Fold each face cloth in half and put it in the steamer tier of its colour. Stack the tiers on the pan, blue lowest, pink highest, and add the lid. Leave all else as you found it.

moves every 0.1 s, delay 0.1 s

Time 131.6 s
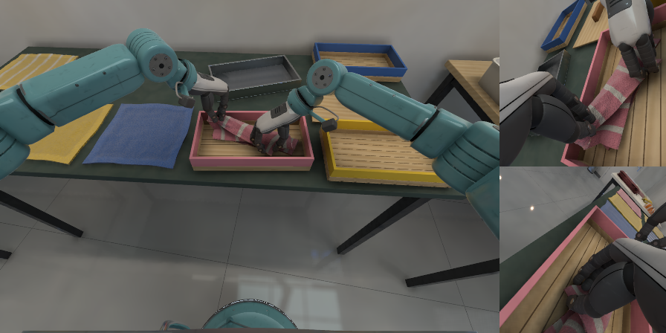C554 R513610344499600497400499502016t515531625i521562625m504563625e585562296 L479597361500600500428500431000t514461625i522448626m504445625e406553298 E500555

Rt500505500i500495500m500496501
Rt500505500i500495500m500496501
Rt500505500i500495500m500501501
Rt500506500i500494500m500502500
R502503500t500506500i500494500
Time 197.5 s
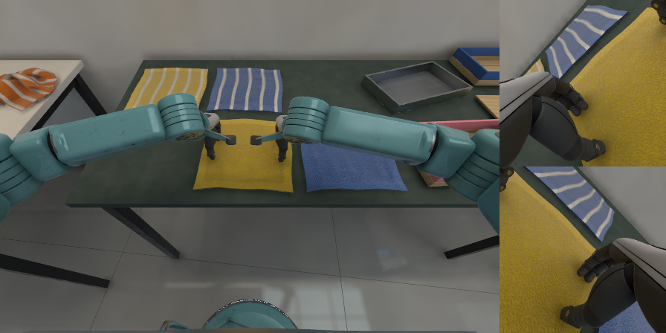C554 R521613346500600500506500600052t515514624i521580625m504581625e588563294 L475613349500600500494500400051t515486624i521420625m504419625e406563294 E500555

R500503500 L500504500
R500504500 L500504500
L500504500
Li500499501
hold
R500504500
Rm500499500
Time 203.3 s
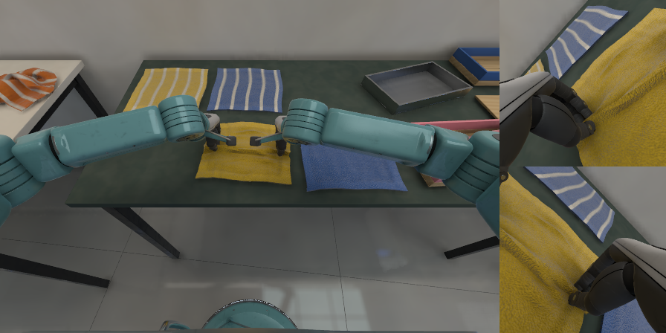C554 R521613346499600500506500600000t514534624i517550625m504550623e588564294 L475613349500600501494501400004t517458622i521439625m504440625e406564294 E500555

R502496499 L500496499
R502493499 L499493499
R501491500 L499491500
R500490500 L499490500i500509497
R500489500 L500489501499500500500
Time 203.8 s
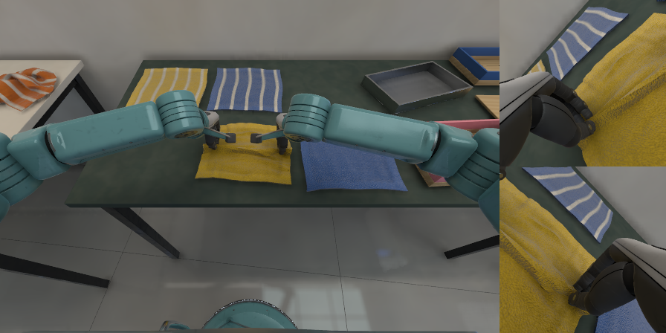C554 R521610345500600500506500600000t514535624i517550625m504550623e589562294 L475610348500600500494500400002t517458622i521440624m504442624e405562295 E500555

R500488500500500499500 L500489500
R501488501 L500488500
R500488500 L499487500t500489496
R500487500 L499486501
R500485500 L500486500
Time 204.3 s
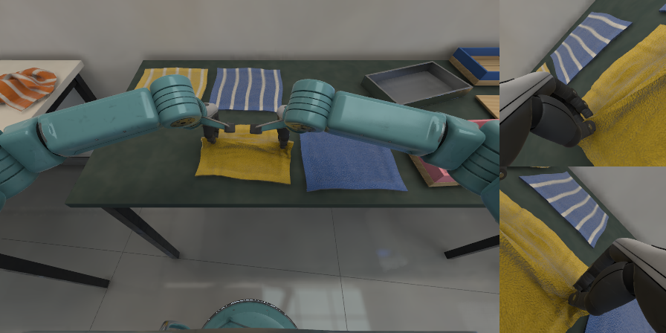C554 R521603345501600500506500600000t514535624i517550625m504550623e589559295 L475603348500600499494499400002t517458622i521440625m504442624e405559296 E500555

R500484500 L500484500i499510497m500504499
R500482500 L500482500
R500481501e500487504 L500481501e500488504
R500480501 L500480500
R501479500 L500478500i499510496
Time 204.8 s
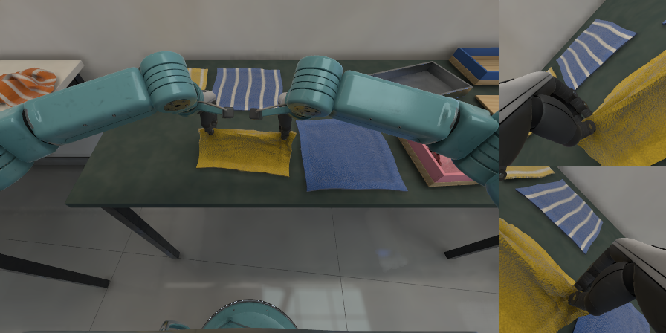C554 R521594346501600500506500600000t514535624i517550625m504550623e588554297 L475594349500600499494499400001t517458622i521441625m504442624e405554297 E500555

R500477500 L500477500t500488495
R500475500 L500476500
R500475500 L499474501
R500474500 L500473501
R500473500 L500473500
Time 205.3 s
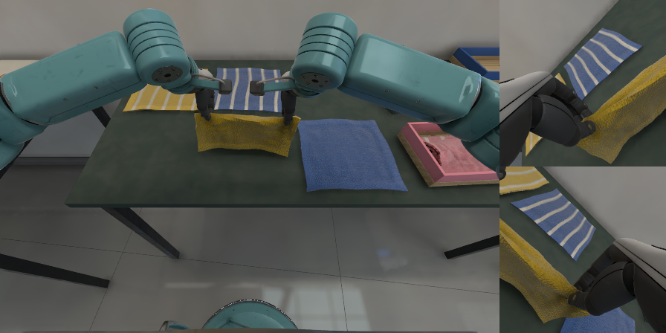C554 R521581346501600500506500600000t514535624i517550625m504550623e588548298 L475581349500600499494499400001t517458622i521441625m504443624e406548299 E500555

R500472500 L500472500
R500478500 L500478500e501485502
R500489500 L500489500
hold
hold
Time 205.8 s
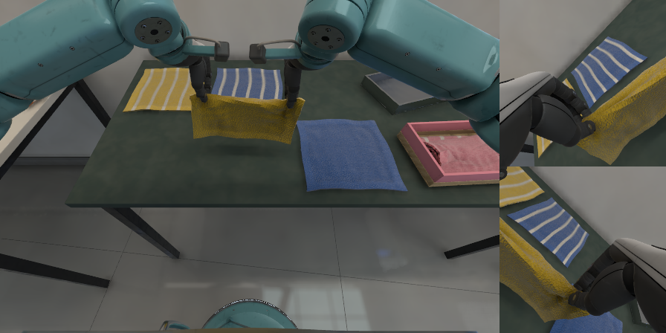C554 R521571346501600500506500600000t514535624i517550625m504550623e586543300 L475571349500600499494499400001t517458622i521441625m504443624e407543300 E500555

hold
L500499500
hold
L500499501
hold
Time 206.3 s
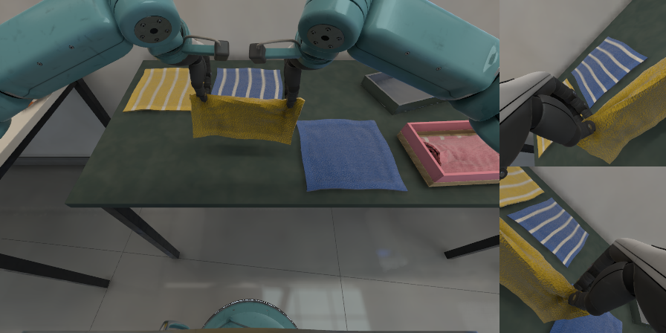C554 R521571346501600500506500600000t514535624i517550625m504550623e586543299 L475571349500600499494499400001t517458622i521441625m504443624e407543300 E500555

hold
hold
hold
hold
hold
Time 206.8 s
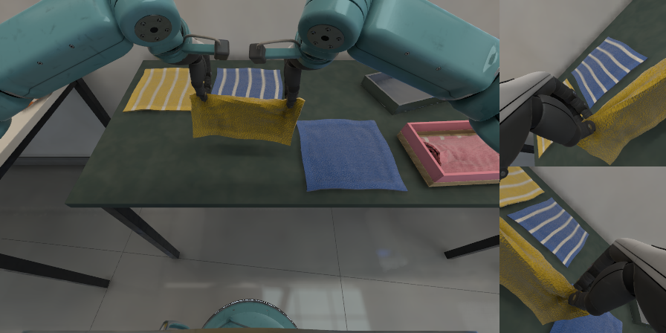C554 R521571346501600500506500600000t514535624i517550625m504550623e586543299 L475571349500600499494499400001t517458622i521441625m504443624e407543300 E500555

hold
hold
hold
hold
hold
